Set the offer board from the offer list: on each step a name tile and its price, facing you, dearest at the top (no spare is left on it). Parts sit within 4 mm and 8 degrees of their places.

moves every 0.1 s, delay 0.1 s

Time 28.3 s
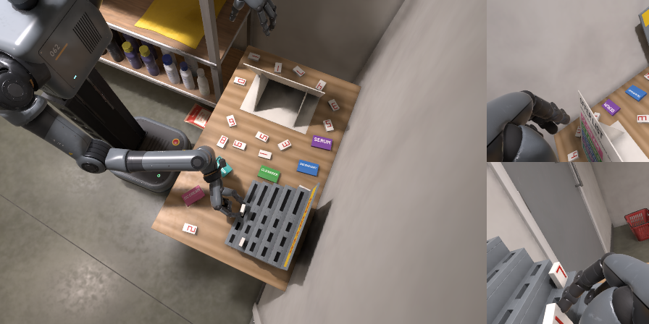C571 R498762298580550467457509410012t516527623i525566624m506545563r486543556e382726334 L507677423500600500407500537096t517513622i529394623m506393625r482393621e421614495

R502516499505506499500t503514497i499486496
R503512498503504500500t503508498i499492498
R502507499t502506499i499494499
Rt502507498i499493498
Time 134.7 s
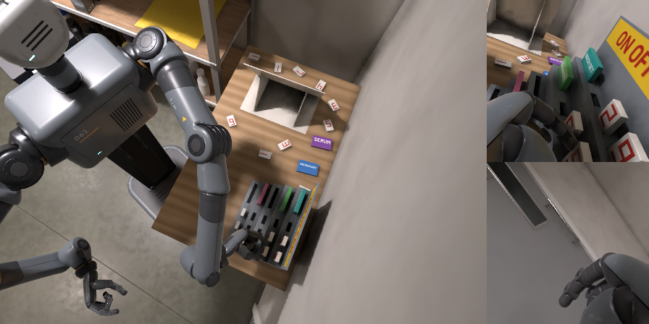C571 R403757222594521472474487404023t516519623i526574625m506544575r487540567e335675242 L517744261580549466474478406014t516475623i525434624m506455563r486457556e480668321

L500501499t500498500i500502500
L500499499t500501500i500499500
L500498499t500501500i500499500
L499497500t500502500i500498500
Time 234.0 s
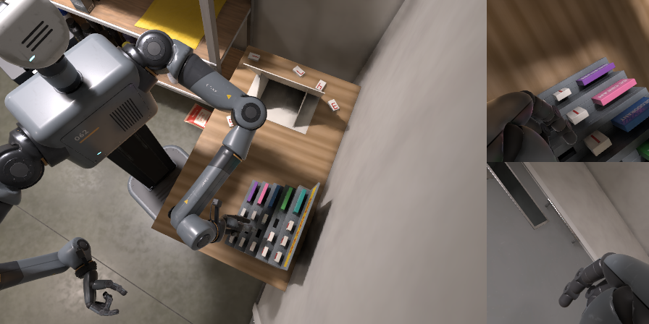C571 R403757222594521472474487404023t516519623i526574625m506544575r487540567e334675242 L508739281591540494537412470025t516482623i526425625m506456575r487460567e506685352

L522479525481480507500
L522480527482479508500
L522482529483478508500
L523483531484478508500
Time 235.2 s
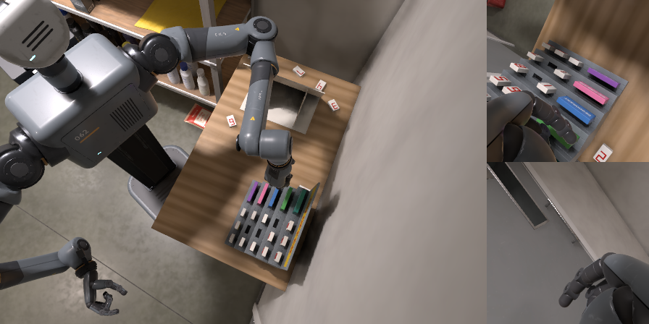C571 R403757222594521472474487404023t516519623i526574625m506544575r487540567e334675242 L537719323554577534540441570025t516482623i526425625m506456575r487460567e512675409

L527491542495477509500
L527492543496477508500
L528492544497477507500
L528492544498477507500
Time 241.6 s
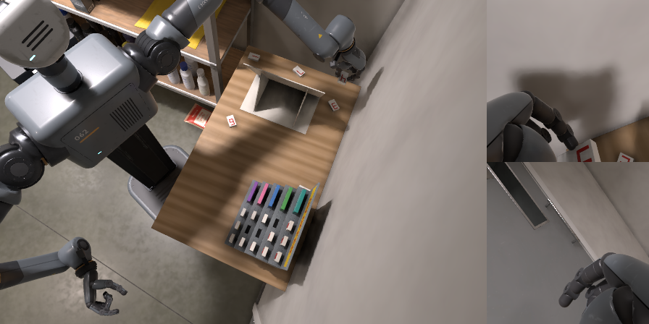C571 R403757222594521472474487404023t516519623i526574625m506544575r487540567e334675242 L593727412488599509401487509013t517474623i525434624m506455564r487458557e494644434

L485475447503490506500
L481482445504490505500
L477489444504491504500
L473495445504492504500
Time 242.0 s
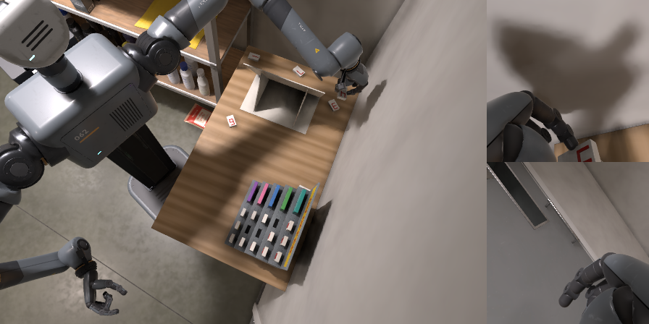C571 R403757222594521472474487404023t516519623i526574625m506544575r487540567e334675242 L586717389480597511402481493013t517474623i525434624m506455564r487458557e496647433

L468502447504492503500
L464509450504492502500
L459518457504493500500
L456525466503494499500
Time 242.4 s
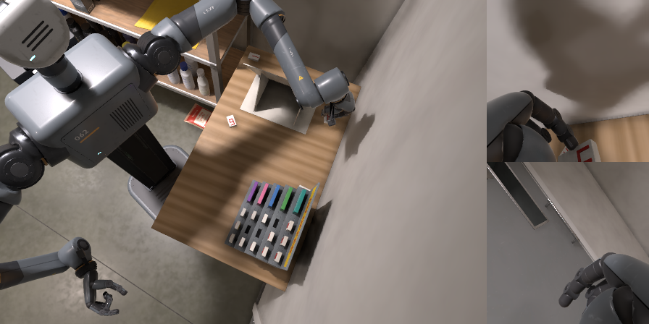C571 R403757222593522472474487404023t516519623i526574625m506544575r487540567e334675242 L571719367476596514404479480013t517474623i525434624m506455564r487458557e502656428

L454532478502495497500
L453538489501496495500e498506504
L453541499500497494500e495501508
L455543507499498494500
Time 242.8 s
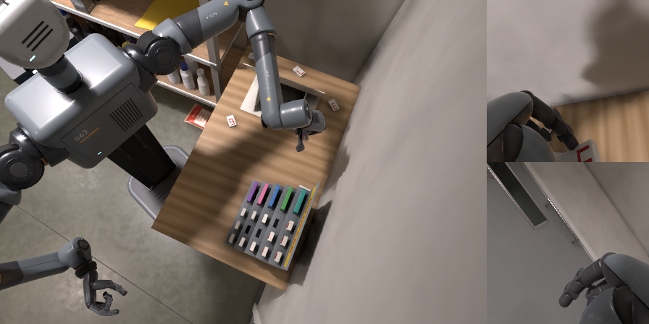C571 R403757222594521472474487404023t516519623i526574625m506544575r487540567e334675242 L552733359481597516405486473013t517474623i525434624m506455564r487458557e504662427

L457544513499499494500
L458545517499500494500
L462543518498500493500
L465543520498500493500
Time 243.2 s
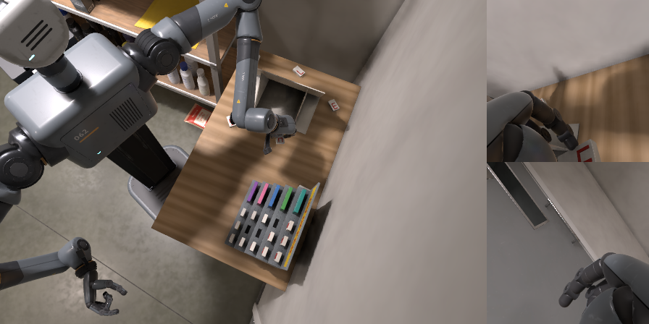C571 R403757222594521472474487404023t516519623i526574625m506544575r487540567e335675242 L534752364491599514404495472013t517474623i525434624m506455564r487458557e501664432

L469540520498501494500
L472536519498501494500
L478531517498500495500
L482527514499500496500
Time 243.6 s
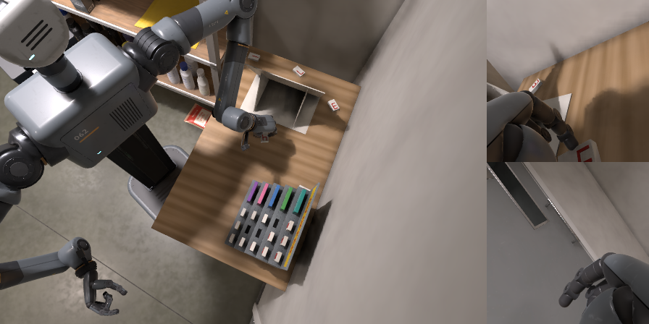C571 R403757222594521472474487404023t516519623i526574625m506544575r487540567e335675242 L522769373501599512404504473013t517474623i525434624m506455564r487458557e497671436

L487524510500501497500
L492521507500501498500
L497516504
L499511501
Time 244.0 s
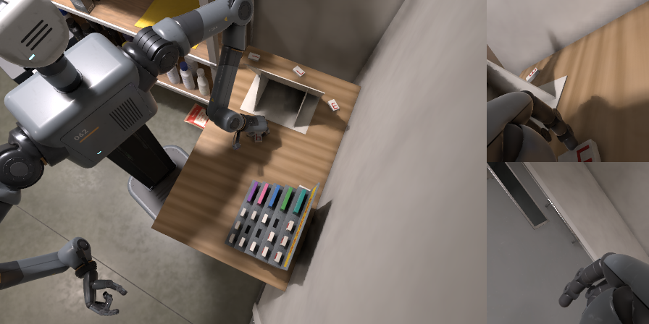C571 R403757222594521472474487404023t516519623i526574625m506544575r487540567e335675242 L517779377505599511404508474013t517474623i525434624m506455564r487458557e494679437

L500505500
hold
hold
L500500500500500499500t502488497i499512496r500499500
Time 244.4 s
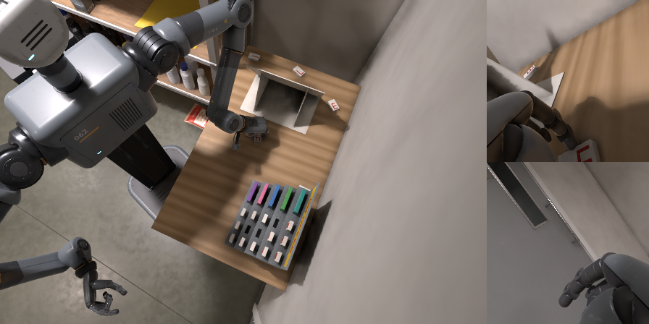C571 R403757222594521472474487404023t516519623i526574625m506544575r487540567e335675242 L517781377505599511404508474013t517474623i525434624m506455564r487458557e494681437

Lt501496499i500504499r500499500
Lt500501500i500499500r500501500
L500499500t500501500i500499500r500501500
L500498500t500502500i500498500
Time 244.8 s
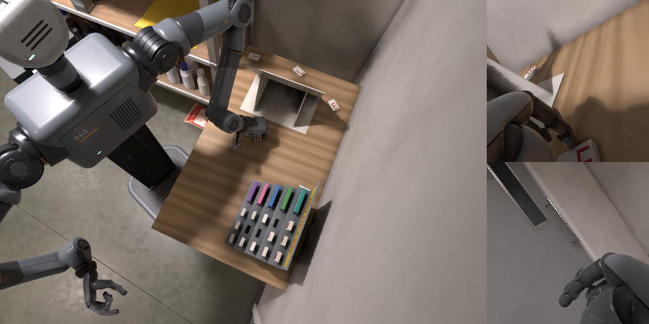C571 R403757222594521472474487404023t516519623i526574625m506544575r487540567e335675242 L517781377506599511404508474015t516475623i525432624m506455564r487458557e494681437

L500496500t500502500i500498500
L500490500t501505500i501495500m500500502r500500502
L500483499501499501500m500501505r500501505e504485500
L500476498504497502500m500502507r500501505e507485496
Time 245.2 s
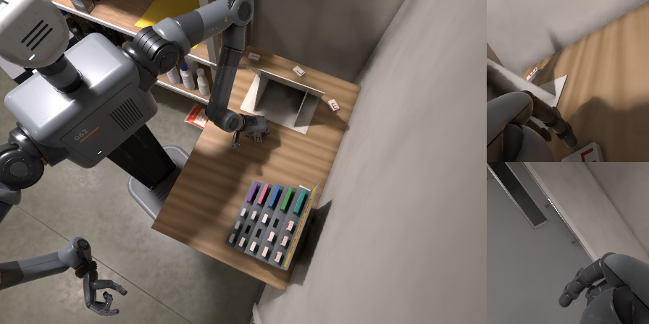C571 R403757222594521472474487404023t516519623i526574625m506544575r487540567e335675242 L517777377505599511404508474020t517478623i526429624m506455564r487458558e494680438

L501473496507495504500t500503500i500498500m500501507r500501506
L503475491513493504500m500500506r500501505
L504480487518493504500i500499500
L503493486520497504500m500499503r500500502
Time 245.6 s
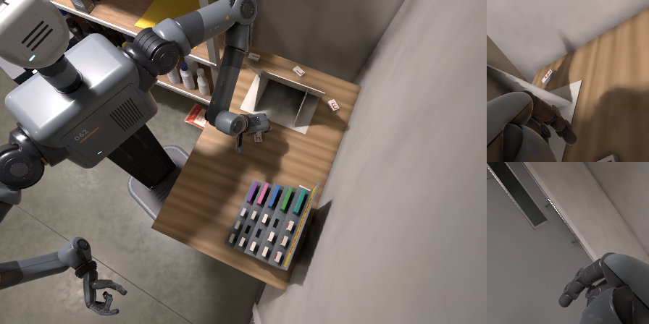C571 R403757222594521472474487404023t516519623i526574625m506544575r487540567e334675242 L517767375499597525406508467024t517482623i526426624m506457573r487460565e497677435

L501505487519503503500r500500501
L499512491515508501500m500500501r500500501
L498513496509510500500
L498513501505509500500
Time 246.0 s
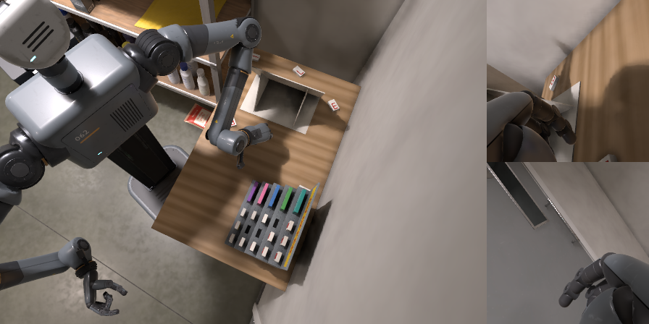C571 R403757222593522472474487404023t516519623i526574625m506544575r487540567e334675242 L518768371499588548404512474025t517482623i526425625m506456575r487460566e501691425

L498512502503507500500
L499507501
L500502500500501500500
hold
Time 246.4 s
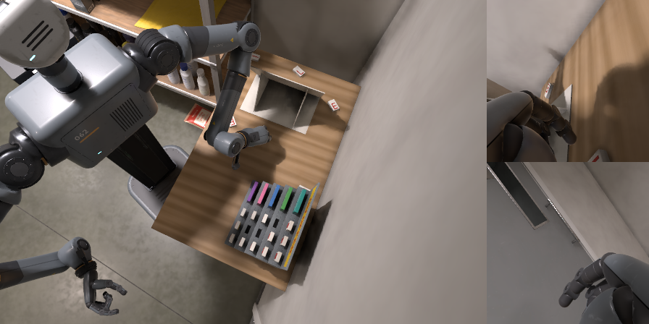C571 R403757222594521472474487404023t516519623i526574625m506544575r487540567e334675242 L517772371503586551402513483025t517482623i526425625m506456575r487460567e501693423

hold
L500508503500497500500
L500517506500495500500
L500518506500496500500
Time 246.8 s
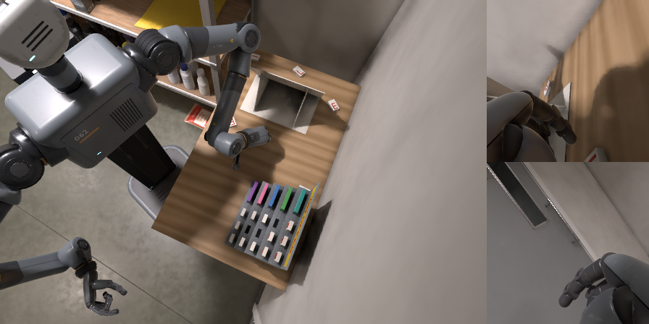C571 R403757222594521472474487404023t516519623i526574625m506544575r487540567e334675242 L517774372501586551403513480025t517482623i526425625m506456575r487460567e501694423

L500515504e499504497
L500510503
L500505502t500497500i500501500
L499503501t500492500i499507500
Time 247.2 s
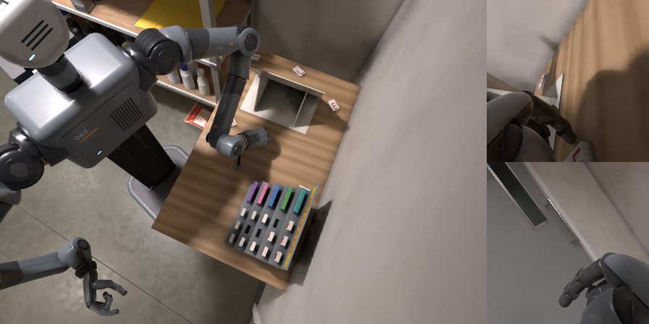C571 R403757222594521472474487404023t516519623i526574625m506544575r487540567e335675242 L517780374500586551403513478025t517482623i526425625m506456575r487460567e500696422

Lt500489500i499511500
L501502501t501496500i500503500m500500499
L501501501t502489498i499509498m500500497r500500498
L501498501t503483496i499514496r500500497
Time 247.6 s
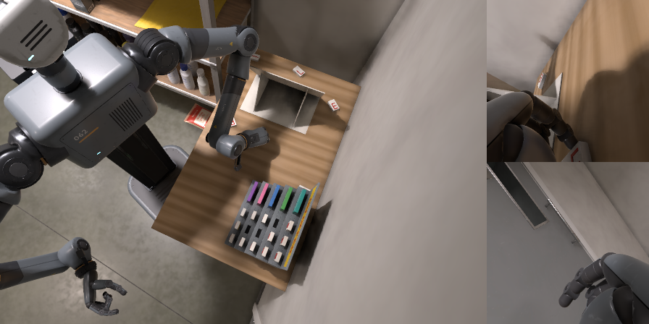C571 R403757222594521472474487404023t516519623i526574625m506544575r487540567e335675242 L517780374500586551403513478015t515476623i525432625m506456575r487460567e500697422

L500494500t503483495i499515495m500500497
L500487500t502488497i499511497m500500497r500500497
L500484500t502494499i499507498m500500497r500500497
L500489500m500500497
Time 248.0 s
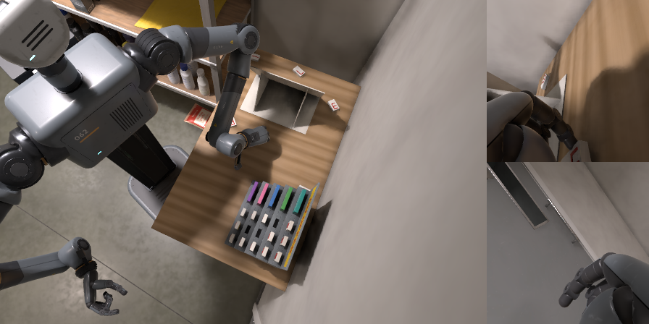C571 R403757222594521472474487404023t516519623i526574625m506544575r487540567e335675242 L517777374500586551403513478012t515473623i525433624m506456570r487460563e500695423

Lm500500497r500500497
L500499500m500500497
hold
L500498499500500501500m500500497r500499498
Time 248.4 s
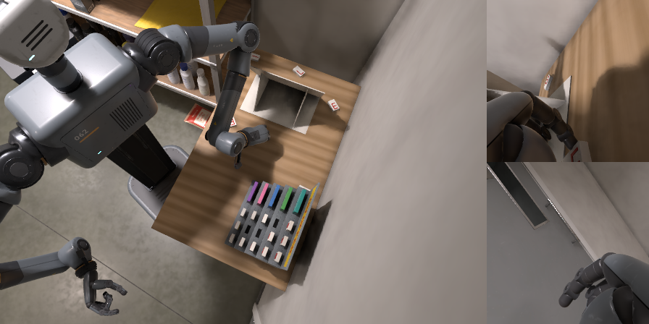C571 R403757222594521472474487404023t516519623i526574625m506544575r487540567e335675242 L517775374500586551403513478013t516474623i525433624m506456567r487460560e500694424

L501492498502503504500
L502485496505507507500
L502480492507511510500i500506499m500499498r500499499
L503479489508514512500
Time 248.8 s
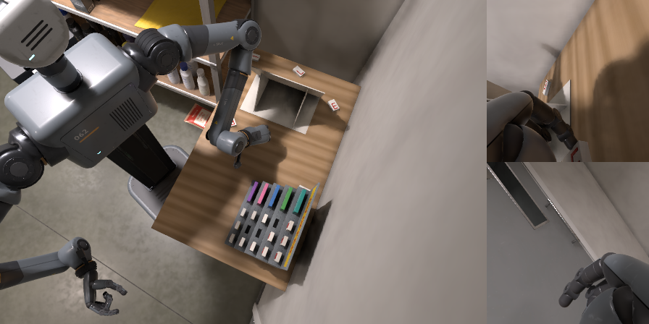C571 R403757222594521472474487404023t516519623i526574625m506544575r487540567e335675242 L517771373497583555401507485013t516474623i525433624m506456564r487459558e501692424

L504480486509518515500
L504480483511520517500r500499499
L503481481512522517500
L502482480512523517500e511489486
